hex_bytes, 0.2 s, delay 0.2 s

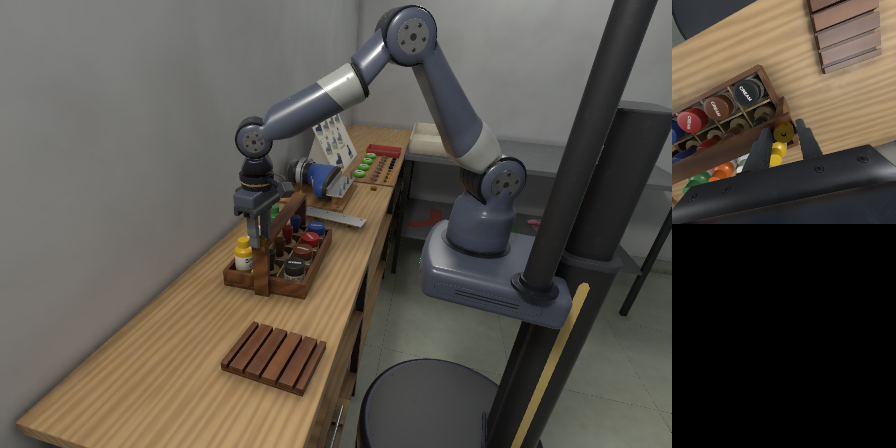R -148 406 723, 1 100 0, -35 1 -94, 35. Base. Camera 564, 2 45 89, 100 -5 0

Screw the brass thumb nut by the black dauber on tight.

8008008008078057F9FF9800800800
